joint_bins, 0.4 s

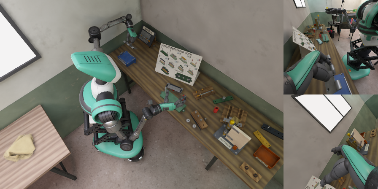R joints 19 21 10 143 27 -58 91, 526 -204 343, 67 74 -5, 74 -67 7, 96, tips 15 -12 123, 21 106 124, 4 106 125, -13 107 122, -28 104 102. L joints 40 104 -36 79 148 -105 -62, 317 491 215, -47 -29 -83, -52 85 0, 3, tips 16 -35 124, 16 -61 124, 6 -45 63, -10 -43 56, -22 -42 50. Torso joints 180. Base. Camera 290 -833 1402, 2 55 -84, 97 -21 -11

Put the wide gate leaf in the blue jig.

128 128 128 128 128 128 128 255 128 128 128 128 128 128 128 128 128 128 128 128 128 128 128 125 122 117 115 121 123 106 0 128 128 128 128 128 128 128 128 128 128 128 128 128 128 128 128 128 128 128
